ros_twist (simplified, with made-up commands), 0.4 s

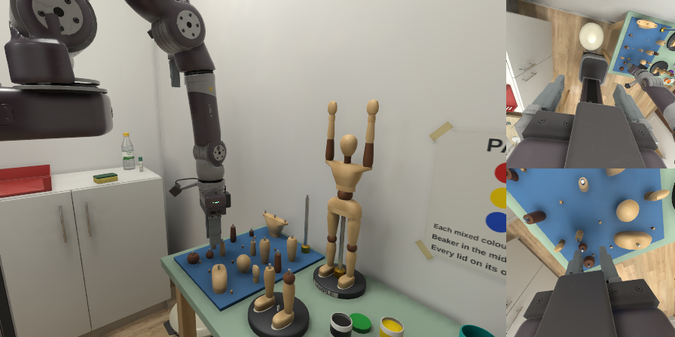R 343 -173 79, 0 -1 -100, -30 -95 1, 33. L 401 104 490, 0 0 -100, 0 -100 0, 94. Base. Camera 24 -757 400, 60 77 -21, 79 -61 0

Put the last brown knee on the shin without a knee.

right_twist: {linear: {x: -0.002, y: 0.034, z: -0.043}, angular: {x: 0.00, y: 0.00, z: 0.14}}
right_gripper: {position: 0.033}
left_twist: {linear: {x: 0.000, y: 0.001, z: 0.000}, angular: {x: 0.00, y: 0.00, z: 0.00}}
left_gripper: {position: 0.094}
cmd_vel: {linear: {x: 0.000, y: 0.000}, angular: {z: 0.000}}
